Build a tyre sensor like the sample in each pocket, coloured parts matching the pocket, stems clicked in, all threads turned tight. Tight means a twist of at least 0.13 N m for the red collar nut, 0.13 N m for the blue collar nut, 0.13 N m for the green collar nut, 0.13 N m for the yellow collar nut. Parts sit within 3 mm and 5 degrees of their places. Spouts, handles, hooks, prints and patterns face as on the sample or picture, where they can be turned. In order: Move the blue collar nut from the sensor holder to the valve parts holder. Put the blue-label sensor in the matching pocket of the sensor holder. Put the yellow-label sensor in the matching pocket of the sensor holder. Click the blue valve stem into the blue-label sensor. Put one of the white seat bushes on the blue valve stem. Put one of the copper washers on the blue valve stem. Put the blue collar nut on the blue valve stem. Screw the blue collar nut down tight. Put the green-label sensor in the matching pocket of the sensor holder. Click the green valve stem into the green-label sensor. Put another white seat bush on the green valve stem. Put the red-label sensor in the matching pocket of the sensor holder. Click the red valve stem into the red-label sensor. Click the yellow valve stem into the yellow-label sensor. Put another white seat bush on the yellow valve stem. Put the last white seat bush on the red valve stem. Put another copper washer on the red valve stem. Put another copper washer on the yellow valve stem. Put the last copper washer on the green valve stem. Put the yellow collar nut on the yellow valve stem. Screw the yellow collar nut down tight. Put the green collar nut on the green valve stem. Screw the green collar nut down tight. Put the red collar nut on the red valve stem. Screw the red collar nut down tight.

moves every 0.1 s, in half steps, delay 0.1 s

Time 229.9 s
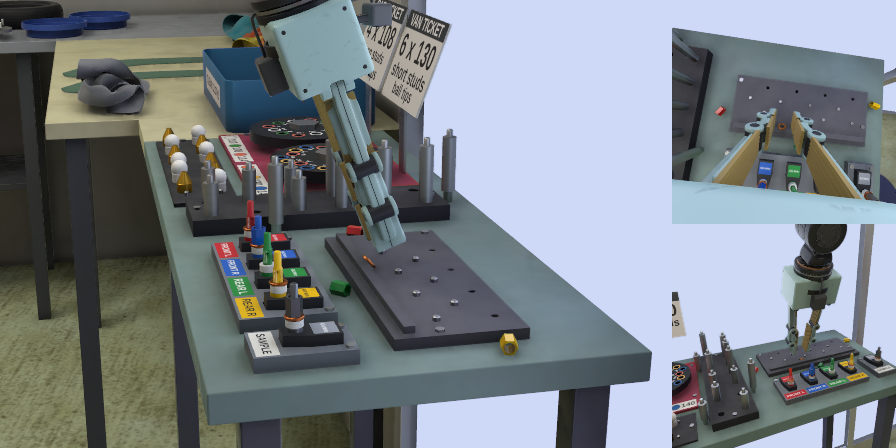C518 R517589530533594507520500402032e462424447

hold
hold
R499504498
R497508500
R497514500
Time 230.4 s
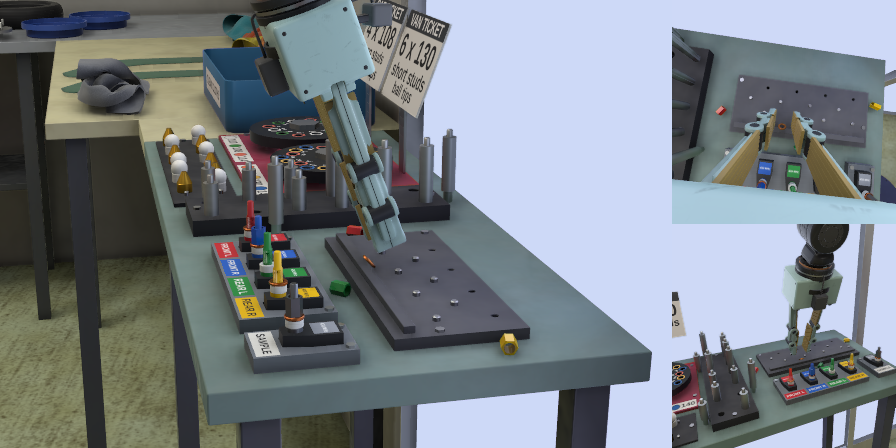C518 R517589529533594507521500402032e462424447

R497518500
R497518500
R498516501
R500514500
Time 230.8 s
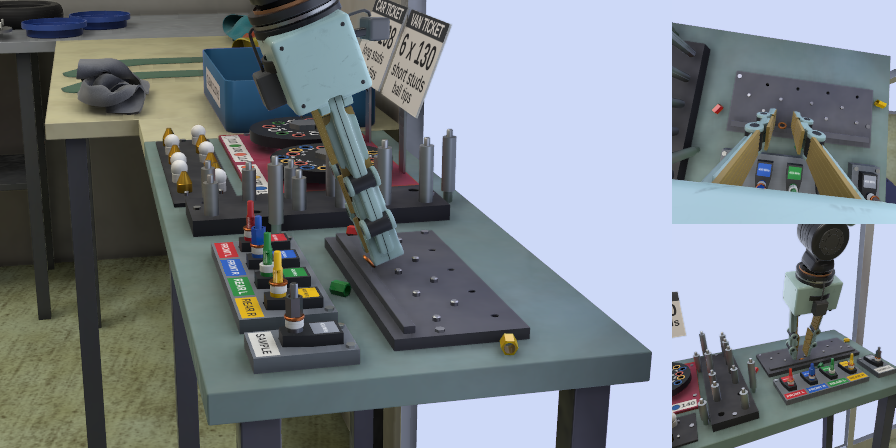C518 R517593529533594507521500402032e463426449

R500510500
R500504500
hold
R500500500500500500483
hold
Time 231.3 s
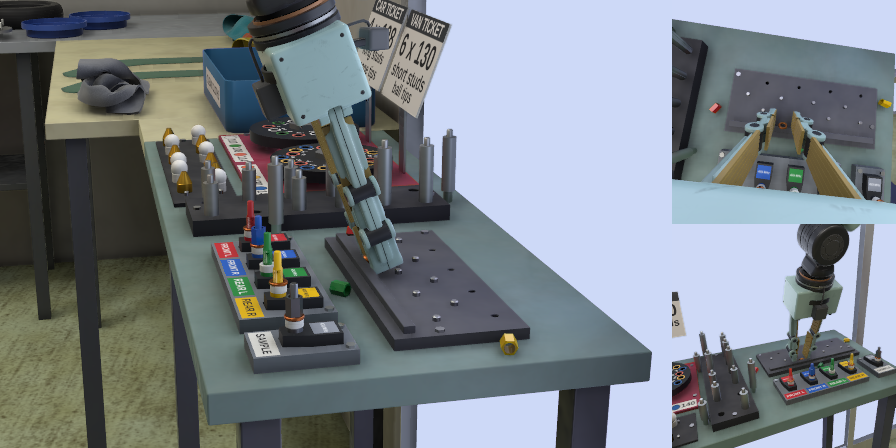C518 R517595529533594507521500402032e463427450

hold
hold
hold
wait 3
R499492498497500500500
